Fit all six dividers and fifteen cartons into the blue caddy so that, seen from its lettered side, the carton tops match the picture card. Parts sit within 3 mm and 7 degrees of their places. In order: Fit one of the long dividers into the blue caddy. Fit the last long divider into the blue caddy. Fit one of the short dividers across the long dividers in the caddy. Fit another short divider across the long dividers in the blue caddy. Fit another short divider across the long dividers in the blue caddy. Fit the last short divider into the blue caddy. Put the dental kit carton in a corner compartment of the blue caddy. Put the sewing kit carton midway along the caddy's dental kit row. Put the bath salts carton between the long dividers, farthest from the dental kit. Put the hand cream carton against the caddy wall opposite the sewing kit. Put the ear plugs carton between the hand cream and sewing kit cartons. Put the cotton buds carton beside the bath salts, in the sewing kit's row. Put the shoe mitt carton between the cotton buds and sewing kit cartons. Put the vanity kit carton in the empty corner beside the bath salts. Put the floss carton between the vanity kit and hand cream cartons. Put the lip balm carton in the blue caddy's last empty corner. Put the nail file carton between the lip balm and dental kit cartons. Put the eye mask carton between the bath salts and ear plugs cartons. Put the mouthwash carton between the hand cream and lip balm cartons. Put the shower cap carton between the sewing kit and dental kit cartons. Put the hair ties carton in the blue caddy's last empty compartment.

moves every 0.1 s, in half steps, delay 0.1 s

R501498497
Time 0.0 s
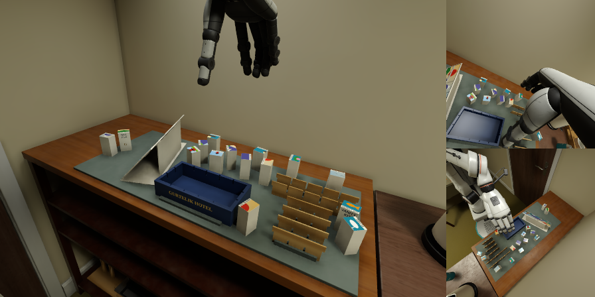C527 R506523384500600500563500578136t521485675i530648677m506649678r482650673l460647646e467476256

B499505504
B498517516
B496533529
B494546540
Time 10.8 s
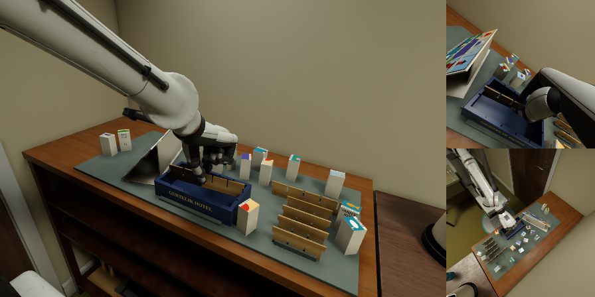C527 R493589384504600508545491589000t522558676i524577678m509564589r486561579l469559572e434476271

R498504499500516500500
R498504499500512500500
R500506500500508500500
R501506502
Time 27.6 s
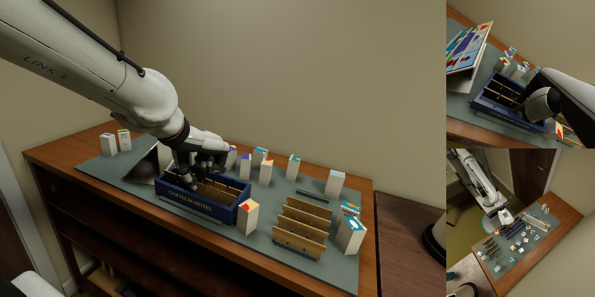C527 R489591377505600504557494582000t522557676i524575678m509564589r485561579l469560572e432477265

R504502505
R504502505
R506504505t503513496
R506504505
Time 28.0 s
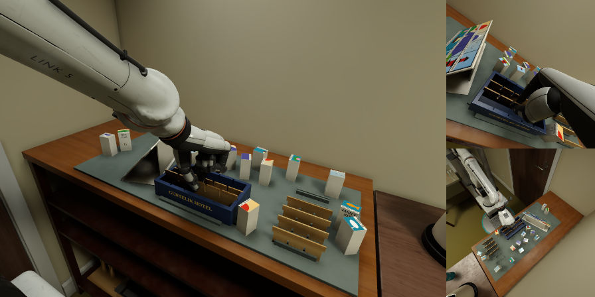C527 R490591378505600504557494582000t522557676i524575678m509564589r485561579l469560572e432477266

R504504505
R503500503
R501502502
R500508500t503514495i501488496
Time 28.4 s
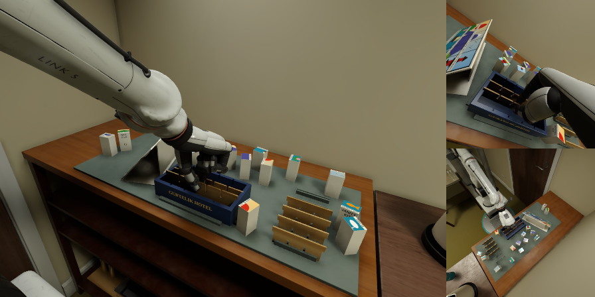C527 R490592379505600503557494582000t522556676i524574678m509564589r485561579l469560572e433477268

R499512498
R501510498t502510497i501491497
R501508498t501502500i501497499
Rt500499500i501500499
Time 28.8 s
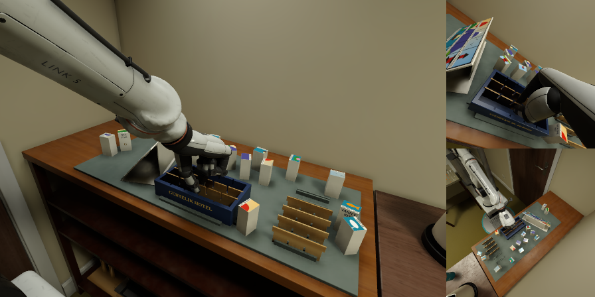C527 R490594379505600504557494582000t522556676i523575678m509564589r485561579l469560572e434476269

Rt500498500i500501500
Rt500498500i500502500
Rt501498500i500502500
Rt501497500i500504500
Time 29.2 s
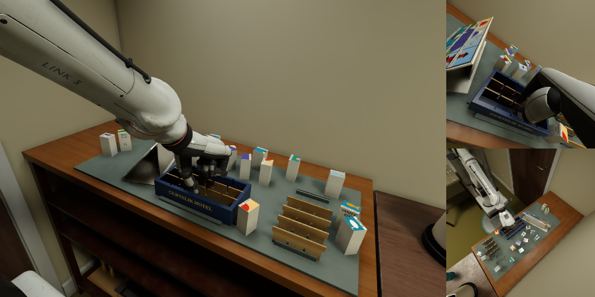C527 R490595379505600504557494582000t522554676i524577678m509564589r485561579l469560572e434476269

Ri500503500
Rt499498500i499504500m500498507r500500504l501497504
R500496500i499503500m500499506r500498505l500498504
R500484500t499499500m500498511r501496506l500497508
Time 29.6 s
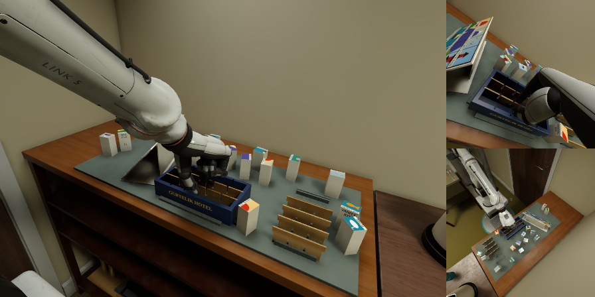C527 R490595379505600504557494582000t522551676i524581678m509563592r485560582l469558574e434476269

R503468497t499497500i499504500r501497505
R514446492m500499507r500498505l501499506
R528434481r500498504l502499504
R548446466t500499500m500500503r500500503l501500502
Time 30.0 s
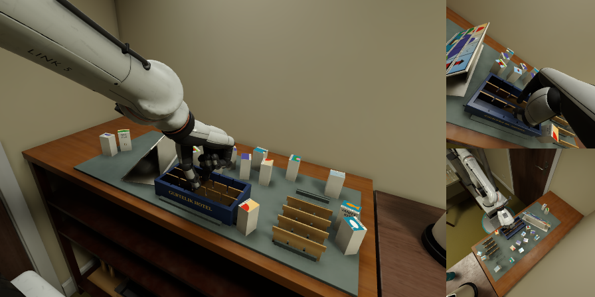C527 R492586377505600504557494582004t521548676i523585678m509561602r486557589l469556582e431477265

R569466452m500500503r500500503l501500502
R583484443500500500500
R584494441r500500502
R588500438r500501502
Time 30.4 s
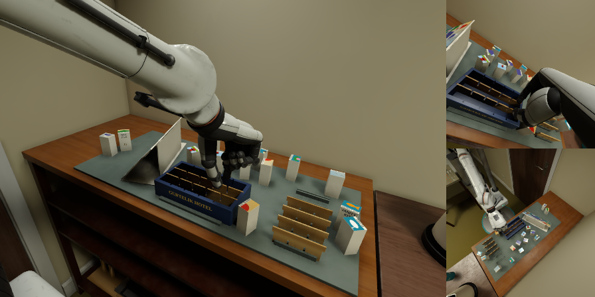C527 R507580367504600505556494582004t521548676i523586678m509561605r486556592l470556584e426478263

R593502434500500500500
R595502434
R595504434499498498500
R591518435
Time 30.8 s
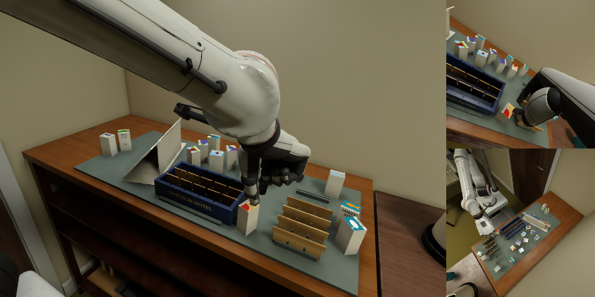C527 R526580353503600506556493583004t521548676i522586678m509561605r486557594l470556585e427477272

R585532436499500498500
R568536450
R545530468
R520518483
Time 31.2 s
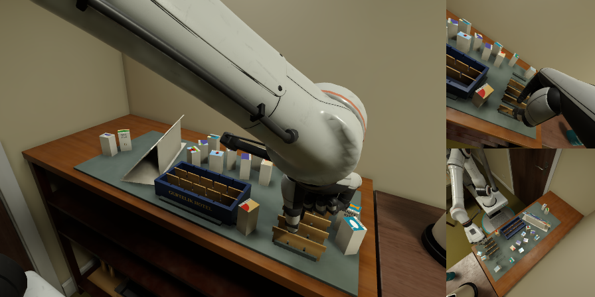C527 R542585342503600507555492583004t521548676i522586678m509561605r486557594l470556585e440476279

hold
hold
hold
hold
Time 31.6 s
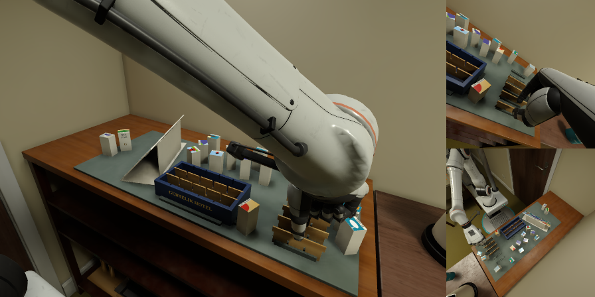C527 R545587340504600506556492583004t521548676i522586678m509561605r486557594l470556585e442476280

R498508501
R496520501
R496532501
R498534501t500502500i500499500
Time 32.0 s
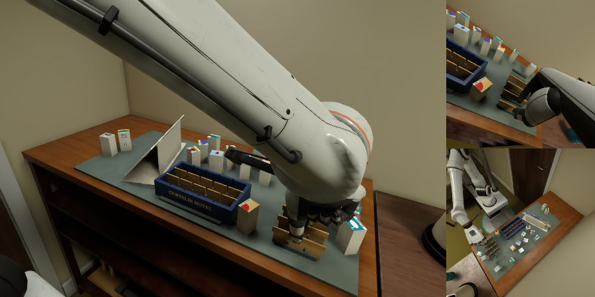C527 R544590341504600506555493583004t521548676i522586678m509561605r486557594l470556585e443476280

R498528501t500504500i500496500
R498516501500500500500
Rt500504500i500496500
Rt500504500i501496500
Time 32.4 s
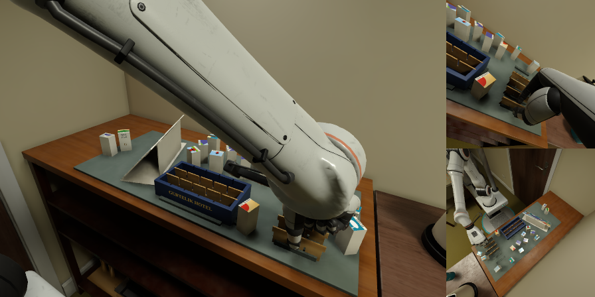C527 R544595341504600506555493583000t522551676i523583678m509561605r486557594l470556585e446476281

Ri501496500
R499500498t499504500i500496500
Rt500504500i500496500
Rt500504500i500496500
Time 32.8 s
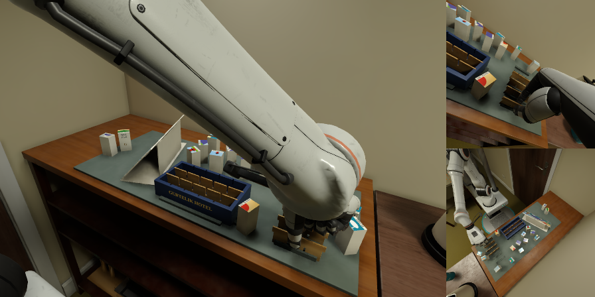C527 R544595341504600506555493583000t521555677i523578678m509561605r486557594l470556585e447476281

Rt500502499i500497499
Rt501507497i502492497m500500497r500500497l500500498
Rt501512495i502487494m500499495r500500496l501500496
R500496500t501514495i502487495r500500496
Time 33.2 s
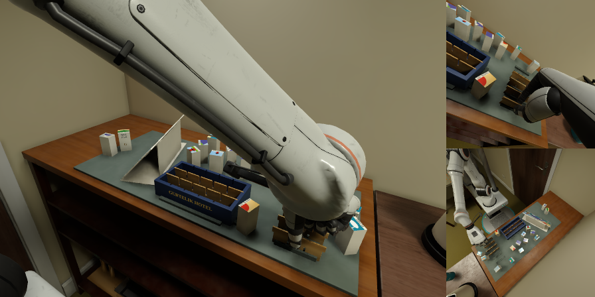C527 R544595341504600506555493583000t521556676i523576678m509561604r486557592l470556584e447476281

R500484500i502487495m500500495r500500496l501501496
R498466501500498500500m500500495r500500496l501501496
R488440508500492500500r500500496
R477420520500482500500m500500496r499501496l500501497
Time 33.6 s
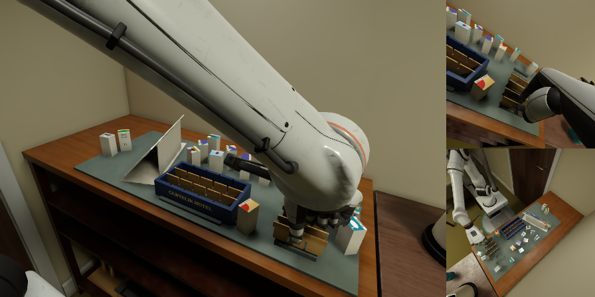C527 R544590341504600506554493584000t521557676i523576678m509561597r487557587l470557578e445476280

R454412535500464500500m500500496r499501496l500501497
R434410549501448502500
R422412559501438502500m500501496r500501497l500501497
R419420562499436502500
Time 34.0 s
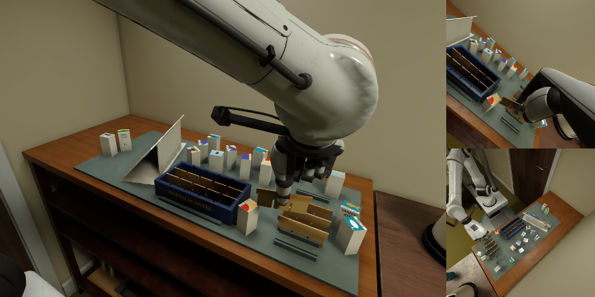C527 R535574348503600507533492594000t521557676i523576678m509561593r486557583l470558575e436476278

R417442565499434502500
R419468562501434504500t502513496m500502498r499502498l500501498
R419490562502434506500
R417504565502436506500
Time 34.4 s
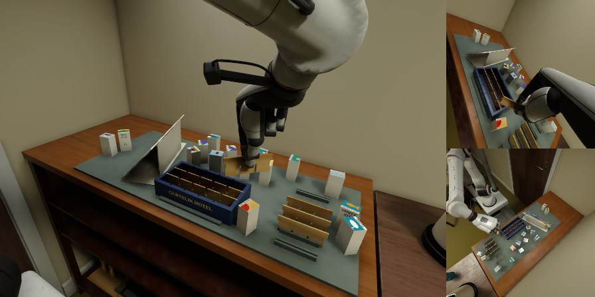C527 R517561361501600506485494599000t521557676i523576678m509563590r486558581l469559573e438476278

R415528565499434504500r500502499
R417550563499434504500
R420568560501436504500
R427574556501444504500
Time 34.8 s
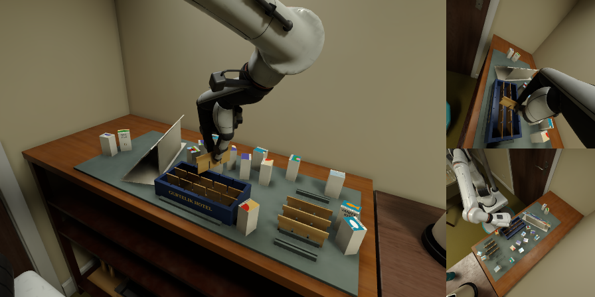C527 R497568376497600504436495576000t521557676i523576678m509564589r486561579l469560572e448477286

R443562540501458504500
R465538523503474503500
R484518509
R496504501502496501500
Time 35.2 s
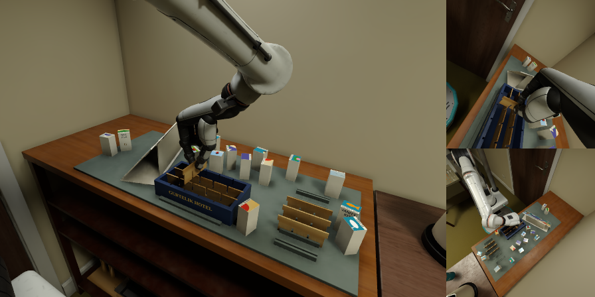C527 R486579384495600503417494556000t521557676i523576678m509564589r486561579l469560572e456479297

hold
R500498500
R500502500
R503508503495502504500
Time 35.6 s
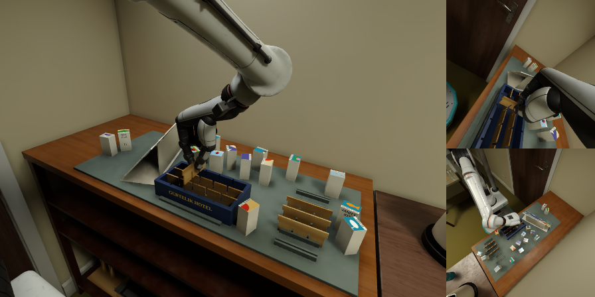C527 R486580384495600504417493555000t521557676i523576678m509564589r486561579l469560572e456480298

R506516505491502505500
R505518503
R500512500
R500506500
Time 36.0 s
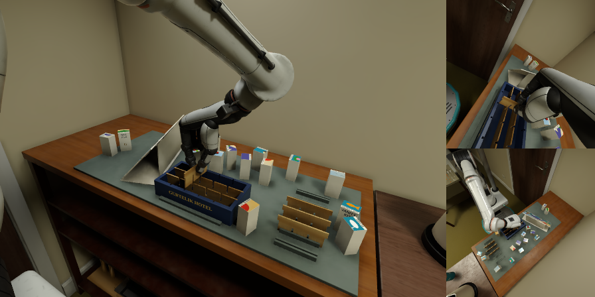C527 R487583385492600500417494556000t521557676i523576678m509564589r486561579l469560572e459481301

R501504502
R502504501
R499508498
R499508496
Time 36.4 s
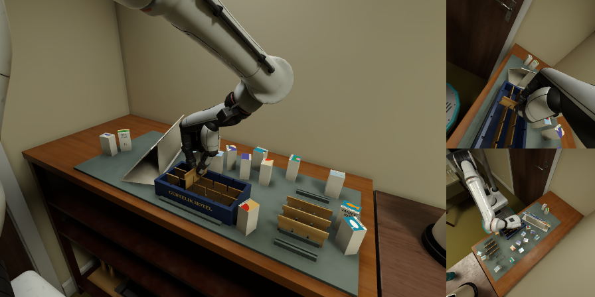C527 R488584385492600500417494556000t521557676i523576678m509564589r486561579l469560572e460481302

R498508494
R499508496
R499508498
R500506500
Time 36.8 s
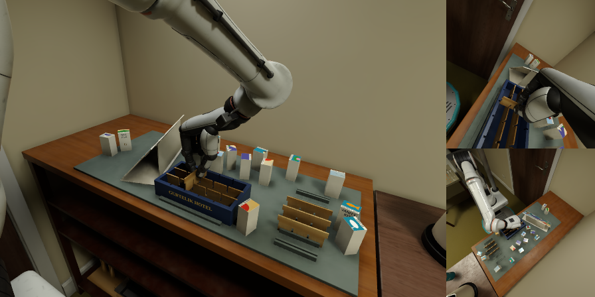C527 R487587385492600500417494556000t521557676i523576678m509564589r486561579l469560572e460482302

R500504500
R499504498503500497500
R499506496507500496500
R498510494507500496500
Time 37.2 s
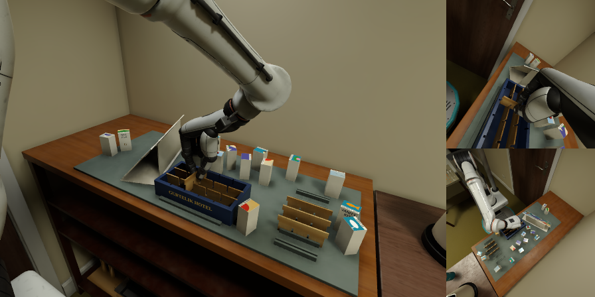C527 R487588385494600501417494556000t522557676i523576678m509564589r486561579l469560572e460482302

R499512496506500498500
R499512496
R501510498
hold
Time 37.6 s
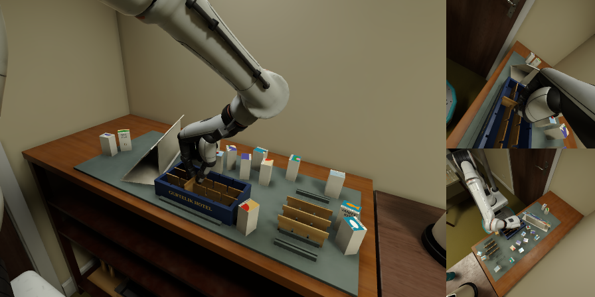C527 R487591385495600504417493555000t522557676i523576678m509564589r486561579l469560572e459481301

R498500499
R498500501
R496502501
R498506499
